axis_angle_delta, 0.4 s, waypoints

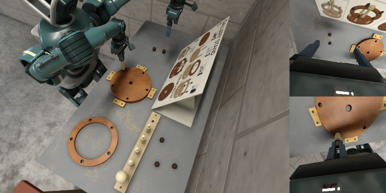R 251 94 137, -1 -1 -100, 1 -100 1, 10. L 449 329 250, -1 0 -100, 0 -100 0, 110. Base. Camera 637 -426 820, -20 45 -87, 90 44 2

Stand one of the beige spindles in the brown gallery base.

right position: -0.1 0.0 -2.2; rotation: 0.84 -0.45 -0.29 0.1; gripper: 0.0
left position: 0.0 0.0 0.0
